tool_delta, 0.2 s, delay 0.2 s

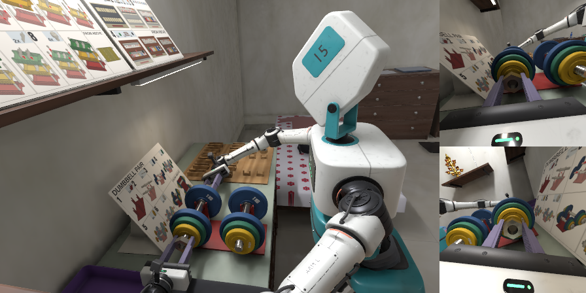R -112 594 908, -23 0 -97, -85 49 20, 49. L -177 595 636, 20 10 97, 98 -1 -20, 45. Base. Camera 695, -4 40 92, 99 10 0

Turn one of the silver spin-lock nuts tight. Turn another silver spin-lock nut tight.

R500500500500499466515 L500500501500500592512 B500500500
